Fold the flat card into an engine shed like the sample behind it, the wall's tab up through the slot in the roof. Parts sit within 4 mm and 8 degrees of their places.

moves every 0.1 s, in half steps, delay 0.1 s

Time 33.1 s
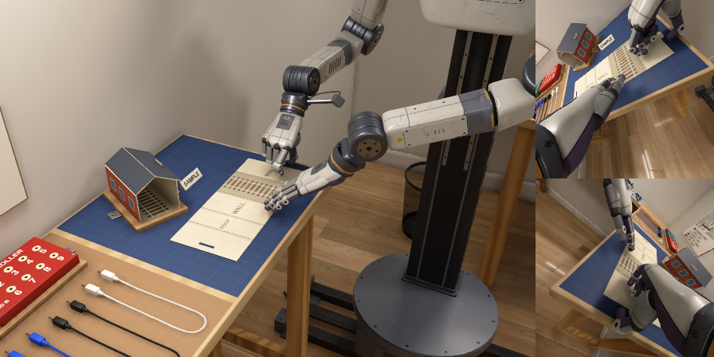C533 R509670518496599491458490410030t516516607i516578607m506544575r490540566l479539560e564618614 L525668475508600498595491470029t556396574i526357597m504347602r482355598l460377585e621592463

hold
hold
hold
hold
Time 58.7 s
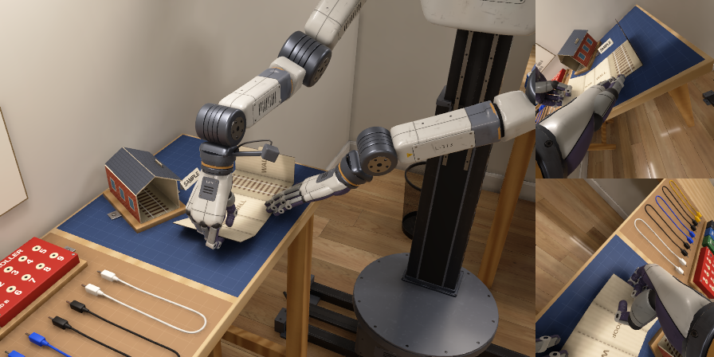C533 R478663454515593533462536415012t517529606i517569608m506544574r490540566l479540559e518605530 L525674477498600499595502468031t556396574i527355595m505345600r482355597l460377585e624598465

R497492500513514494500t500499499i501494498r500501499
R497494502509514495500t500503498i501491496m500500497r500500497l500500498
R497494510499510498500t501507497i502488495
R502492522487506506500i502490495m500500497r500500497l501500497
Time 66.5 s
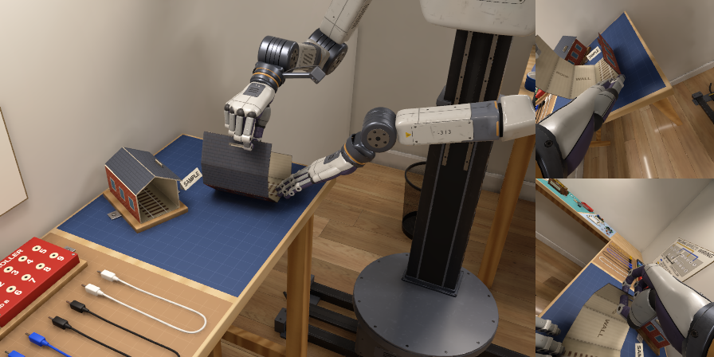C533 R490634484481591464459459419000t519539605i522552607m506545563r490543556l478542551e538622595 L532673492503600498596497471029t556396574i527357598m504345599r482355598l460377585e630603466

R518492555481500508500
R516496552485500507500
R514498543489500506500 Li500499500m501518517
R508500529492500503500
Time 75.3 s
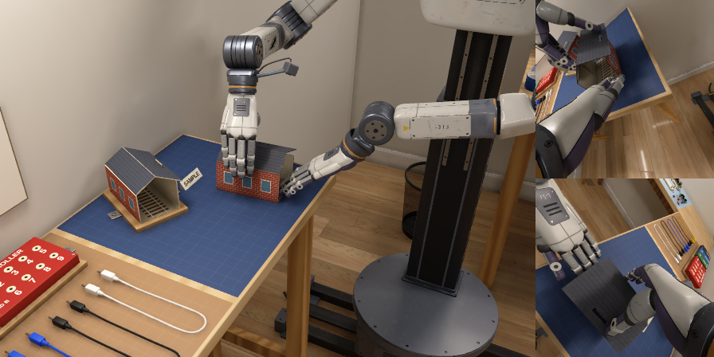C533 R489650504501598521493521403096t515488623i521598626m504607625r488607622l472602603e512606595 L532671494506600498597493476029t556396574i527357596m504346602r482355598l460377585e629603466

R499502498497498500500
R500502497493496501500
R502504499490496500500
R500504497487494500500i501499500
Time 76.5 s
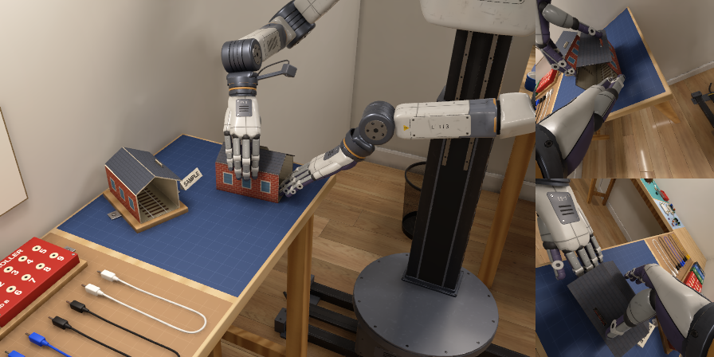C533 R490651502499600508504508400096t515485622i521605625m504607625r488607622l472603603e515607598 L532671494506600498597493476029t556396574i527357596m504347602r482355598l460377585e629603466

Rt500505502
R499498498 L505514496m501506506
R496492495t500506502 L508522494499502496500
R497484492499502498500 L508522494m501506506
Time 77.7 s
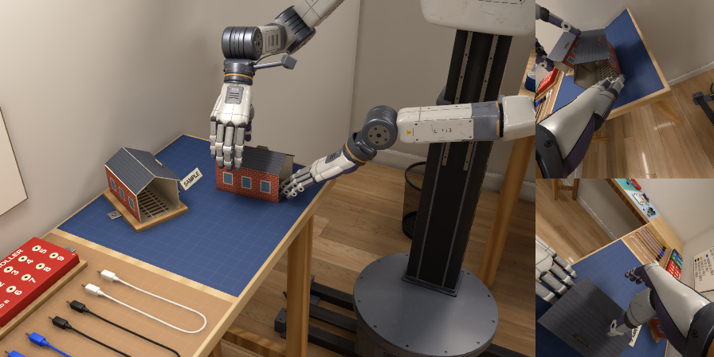C533 R483640493500600501476501403096t515488623i521606624m504607625r488607622l472603603e515609592 L533673493504600498597496475030t556396574i527357596m505344598r483355597l460377585e630604466

R482498494497510500500
R492510499498504501500 Lm500510511
R496520501 Lm500511512r499500500
R498522501 Lm500512513r500499500
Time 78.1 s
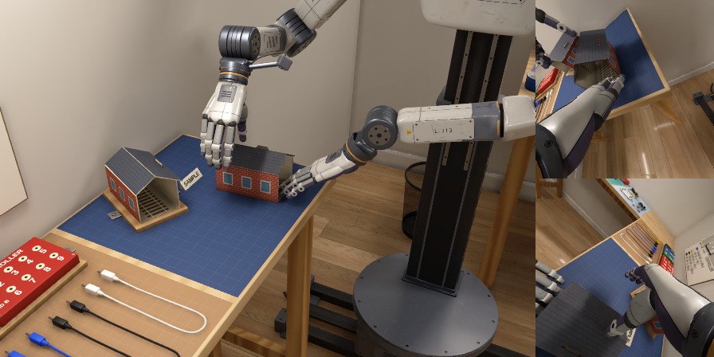C533 R481641493500600499471499404096t515488623i521606624m504607625r488607622l472603603e515610591 L533673493504600498597496475030t556396574i527357596m505344599r482356597l460377585e631604466

R498516501 Lm500512513
R499510498 Lm500513513
R499510498
Rt500501500 Lm500513513
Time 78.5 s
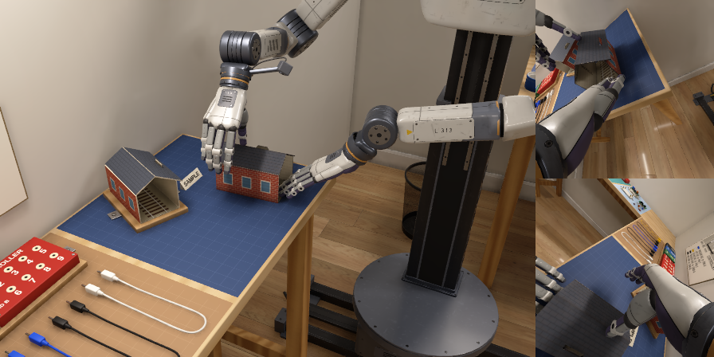C533 R481643493500600500471500404096t515486622i521606624m504607625r488607622l472603603e516611591 L532672493504600498597496475030t556396574i527357596m504345600r482355597l460377585e630604466

R497508500 Lm500513514
R497504500
R497500500t500503501 Lm500514514
R499492498 Lm500512513
R499484498t500503501e500502497 Lm500512512
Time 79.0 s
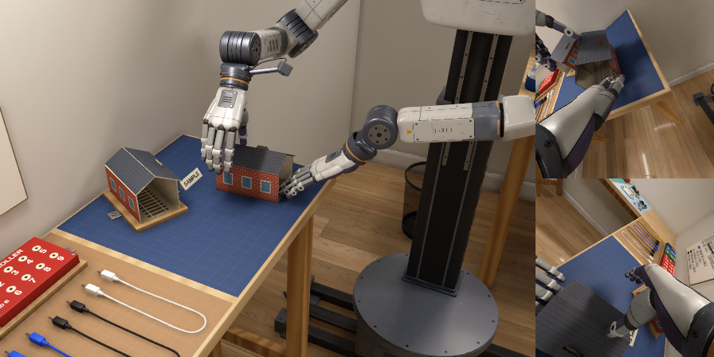C533 R481643493500600500471500404096t515487622i521606624m504607625r488607622l472603603e516610591 L532672493503600498597496475030t556396574i527357596m504345601r482355597l460377585e631604466

R499486498
Rt500499500
Rt500499500 Lm500513513
R497502500 L505514496498500488500m500514514
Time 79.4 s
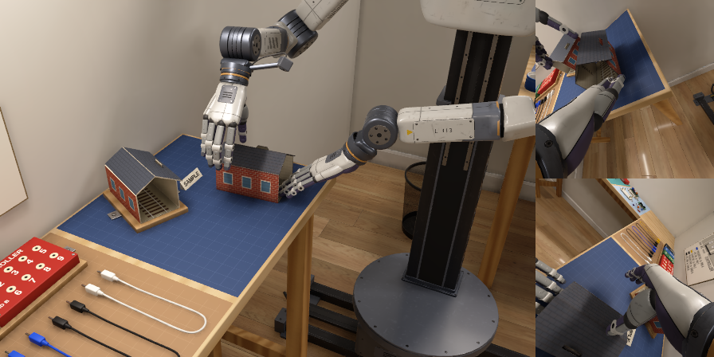C533 R481641493499600499471499404096t515488623i521606624m504607625r488607622l472603603e516611591 L532672493503600498597496475030t556396574i527357596m504345600r482355597l460377585e631604466

hold
hold
R498494497 Lm501515514
R496486495
R496486495
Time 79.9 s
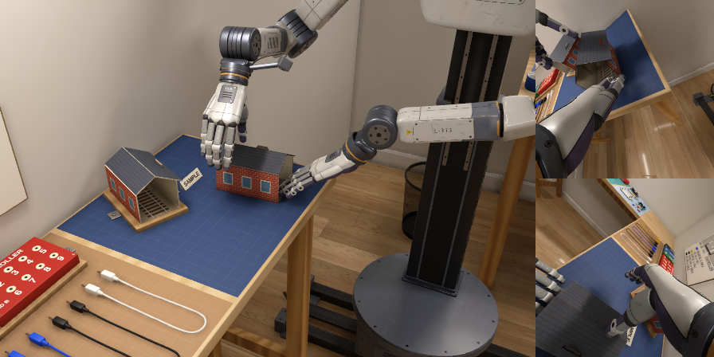C533 R481640493499600499471499404096t515488623i521606624m504607625r488607622l472603603e515610590 L532672493503600498597496474029t556396574i527357596m504346601r482355597l460377585e630604466

Lm501515514
R500502503
R502504506
R504508512
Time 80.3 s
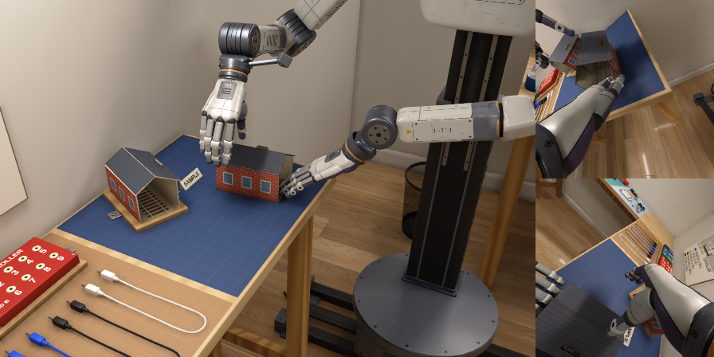C533 R481639493499600499471499404096t515488623i521606624m504607625r488607622l472603603e515610591 L532672493503600498597496474029t556396574i527357596m504346601r482355597l460377585e630604466

R504510515 Lm500515514
R505512516
R505514516
R507516518
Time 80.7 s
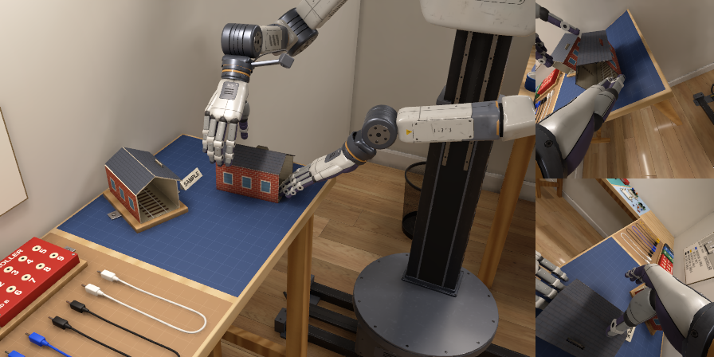C533 R482640496499600499471499404096t515488623i521606624m504607625r488607622l472603603e517610594 L532672493503600498597496474029t556396574i527357596m504346601r482355597l460377585e630604466

R505516519 Lm501516514
R505516519
R504518517
R504518515 Lm501516515
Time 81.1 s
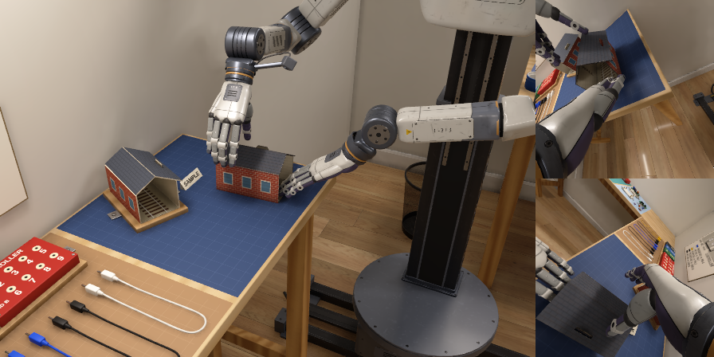C533 R484643500499600499471499404096t515488623i521606624m504607625r488607622l472603603e520610599 L532672493503600498597496474029t556396574i527357596m504347602r482355597l460377585e630604466

R504518512 Lm501517515
R505516509
R502518506 Lm501516515
R501518504 Lm501517515
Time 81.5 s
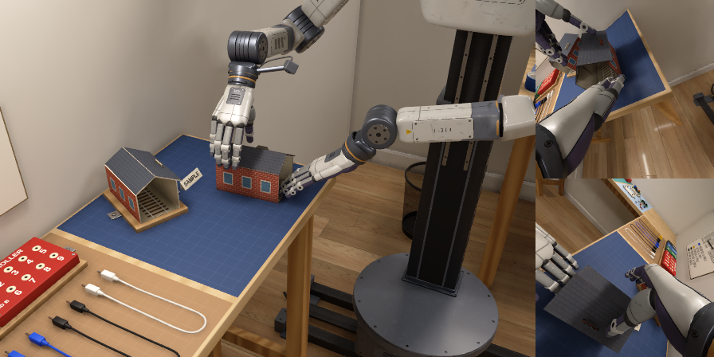C533 R485647502500600499471499404096t515488623i521606624m504607625r488607622l472603603e522611601 L532672493503600498597496474029t556396574i527357596m504347602r482355597l460377585e630604466

R500518503
R498516501 Lm501516515
R497512500 Lm500517515
R500510500
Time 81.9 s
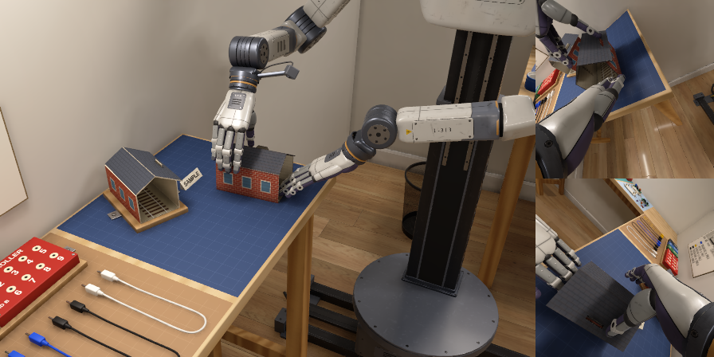C533 R485650503500600499471499404096t515487623i521606624m504607625r488607622l472603603e523611601 L532672493503600498597496474029t556396574i527357596m504347602r482355597l460377585e630604466

Lm500516515
hold
Rt500502501
Lm501516515
Rt500503501
L505516496
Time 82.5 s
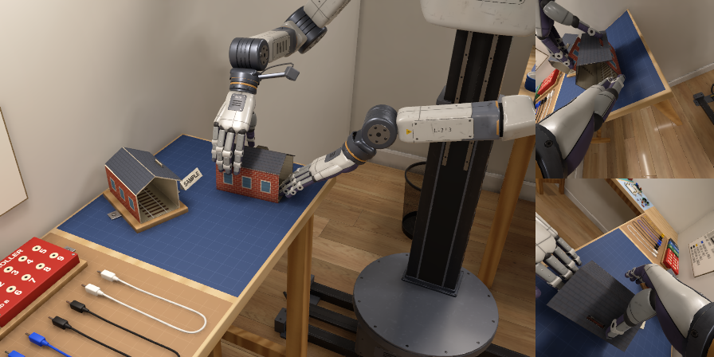C533 R485650503500600500471500404096t515486622i521606624m504607625r488607622l472603603e523611601 L532672493503600498597496474029t556396574i527357596m504347602r482355597l460377585e630604466

R496506498
Rt501504501
Lm501516515
hold
Rt500505502
Lm501515514
Rt500506502
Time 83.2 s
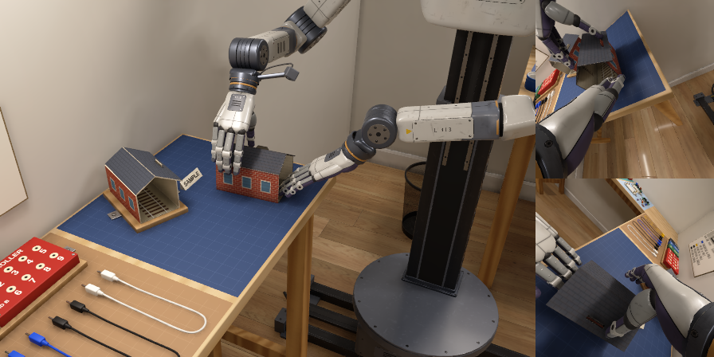C533 R485650503500600500471500404096t515486622i521606624m504607625r488607622l472603603e522611601 L532672493503600498597497474029t556396574i527357596m504347603r482355597l460377585e630604466

hold
Rt500506502 Lm501514513
hold
R498506497t500507502
hold
R498508497
Rt500507502
Lm502514512
Rt500508502
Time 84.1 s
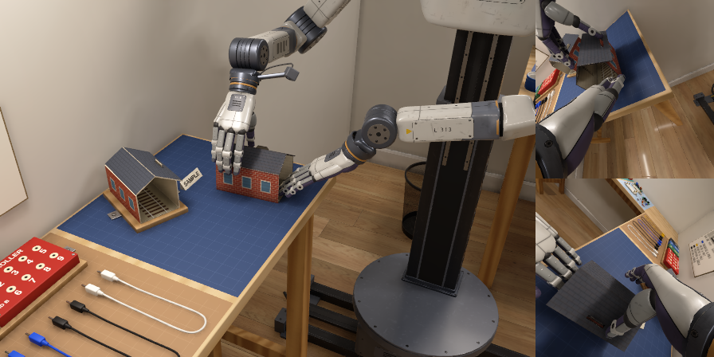C533 R485650503500600500471500404096t515486622i521606624m504607625r488607622l472603603e522611601 L532672493503600498597496475029t556396574i527357596m505347602r482355597l460377585e630604466

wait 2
Rt500509503 L506516498
R496506495 L503516498m501515514
hold
R495508494t500510502
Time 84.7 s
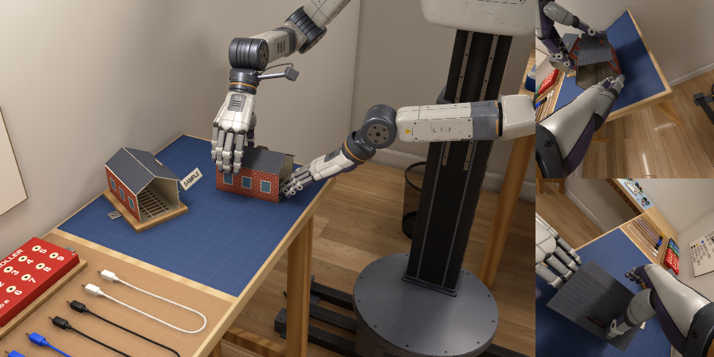C533 R485650503500600500471500404096t515486622i521606624m504607625r488607622l472603603e522611601 L532672493503600498597496475029t556396574i527357596m505347602r482355597l460377585e630604467

hold
R496508495t501510503
Lm501514513
Rt501510502 L506518498
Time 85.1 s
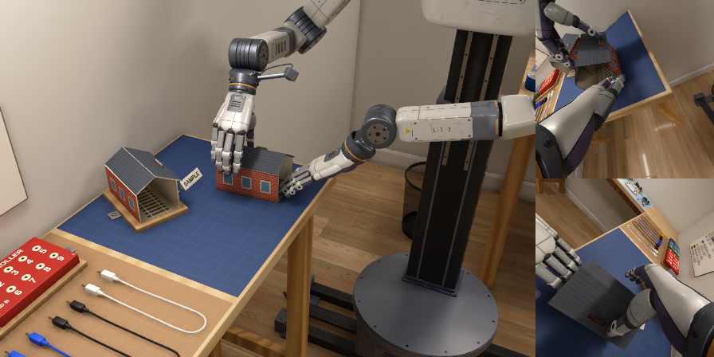C533 R485650502500600500471500404096t515488623i521606624m504607625r488607622l472603603e522611600 L532672493503600498597496475029t556396574i527357596m504348603r482355597l460377585e630604466

hold
hold
R496508495t501507502
Rt501505501 Lm502514513
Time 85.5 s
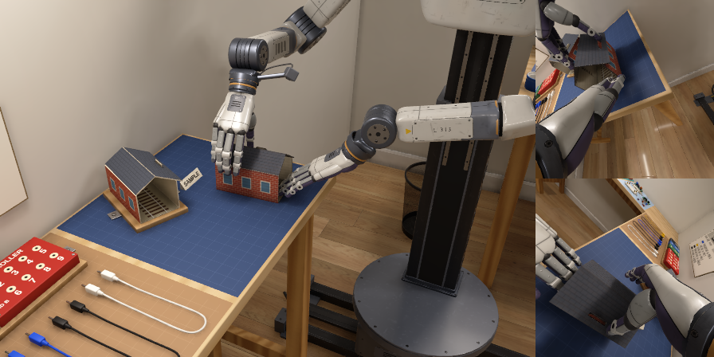C533 R485650503500600500471500404096t515490623i521606624m504607625r488607622l472603603e522611600 L532672494503600498597497475029t556396574i527357596m504347602r482355597l460377585e630604467

R496510495t501504501
Rt501503500
R498508497 Lm502513513
hold
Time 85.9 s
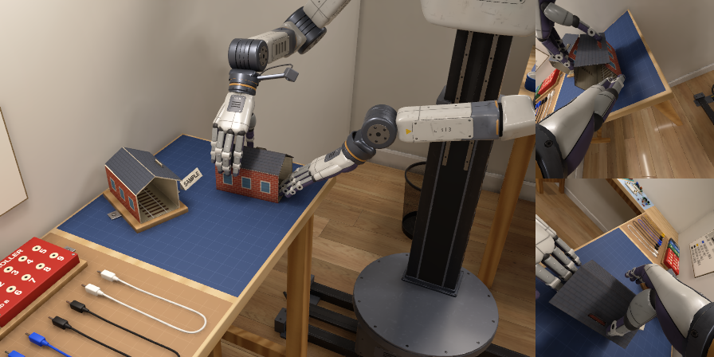C533 R485650502500600500471500404096t515489623i521606624m504607625r488607622l472603603e522611600 L532672494503600498597497475029t556396574i527357596m504347602r482355597l460377585e630604467

hold
hold
R495502494
R495494491
R494486489
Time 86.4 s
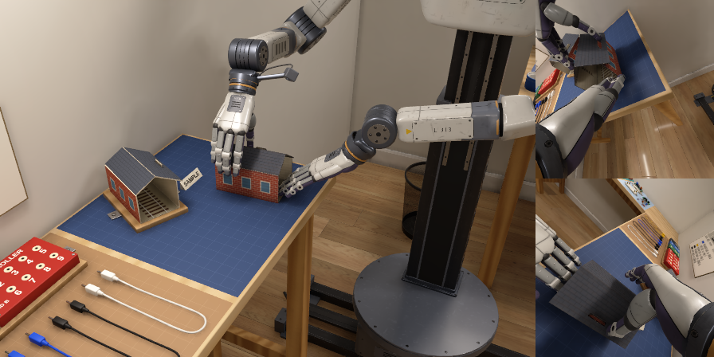C533 R485650502500600500471500404096t515489622i521606624m504607625r488607622l472603603e522611600 L532672493503600498597497475029t556396574i527357596m504347602r482355597l460377585e630604466

R494478487
R491474482
R488472476t500498501 Lm501513512
R485472468t500497500
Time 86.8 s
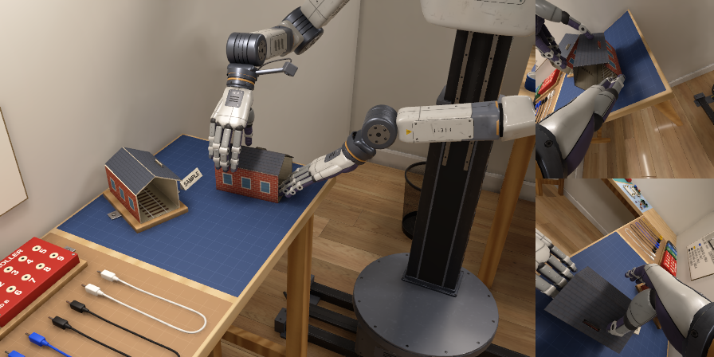C533 R483645498499600499471499404096t516491623i521606624m504607625r488607622l472603603e519611597 L532672493503600498597497475029t556396574i527357596m505347602r482355597l460377585e630604466

R484476464t500497500
R485478466 Lm501512512
R488482472
R492492483
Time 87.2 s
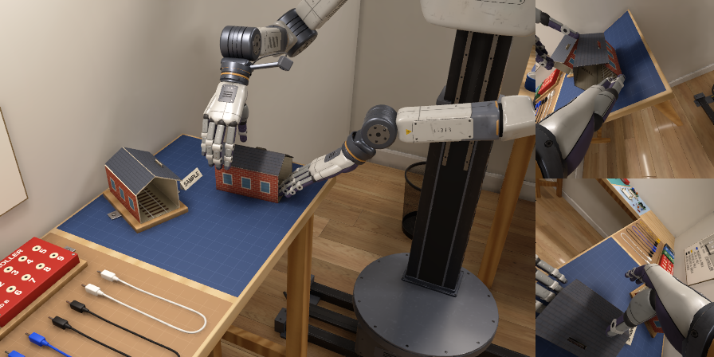C533 R481640492499600500471499404096t515488623i521606624m504607625r488607622l472603603e515610590 L532672493503600498597497475029t556396574i527357596m505347602r482355597l460377585e630604466

R495504494 Lm501512512
R496516501 Lm501512511
R497522502 Lm501511511
R498520501 Lm501512511
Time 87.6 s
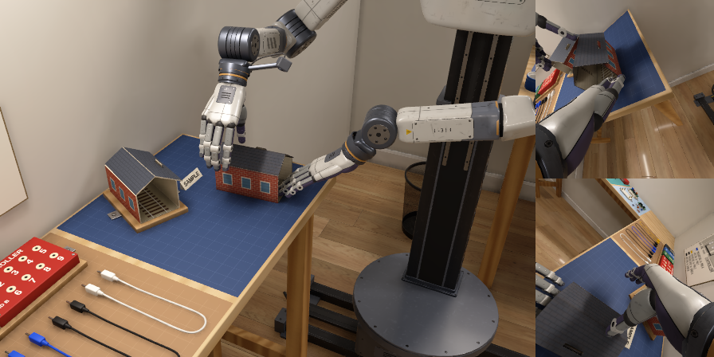C533 R480642492500600499471499404096t515488623i521606624m504607625r488607622l472603603e515611590 L532672493503600498597497475029t556396574i527357596m504347602r482355597l460377585e630604466

R499516498
R499514498502500499500
R497514500t500501500
R497514500
